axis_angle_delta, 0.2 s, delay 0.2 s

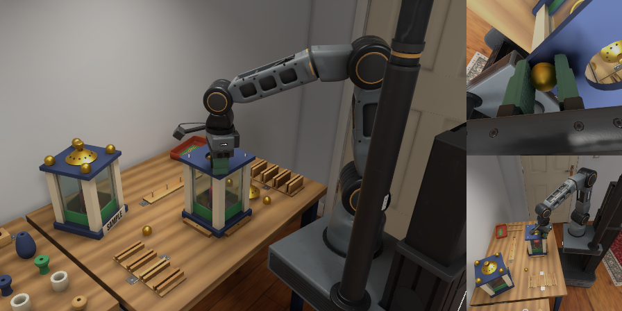R 329 246 997, 0 1 -100, 91 -42 0, 25. Base. Camera -392 776 1516, 69 -55 -48, -61 -79 2

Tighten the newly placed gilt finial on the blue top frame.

position: 0.0 0.0 0.0; rotation: -0.02 -0.01 -1.00 0.4; gripper: 3.5
base: 0.0 0.0 0.0
